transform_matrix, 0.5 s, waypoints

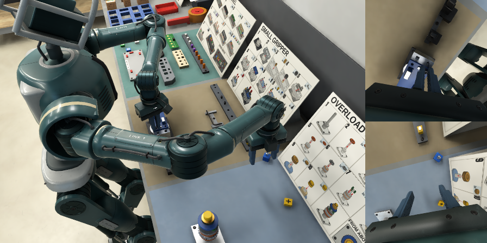R 567 -282 108, 0 -1 -100, 100 0 0, 63. L 272 -11 90, 0 0 -100, -96 -29 0, 9. Base. Camera 200 -889 938, 14 71 -69, 96 -26 -7
right matrix: 0.000 1.000 0.002 0.567 1.000 0.000 -0.007 -0.282 -0.007 0.002 -1.000 0.108; gripper: 0.063
left matrix: 0.288 -0.958 0.003 0.272 -0.958 -0.288 -0.002 -0.011 0.003 -0.002 -1.000 0.090; gripper: 0.009
base: 0.000 0.000 0.000

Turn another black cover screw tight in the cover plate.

right matrix: 0.000 1.000 0.001 0.568 1.000 0.000 -0.006 -0.282 -0.006 0.001 -1.000 0.108
left matrix: -0.695 -0.719 0.001 0.267 -0.719 0.695 -0.002 -0.010 0.001 -0.002 -1.000 0.087; gripper: 0.000
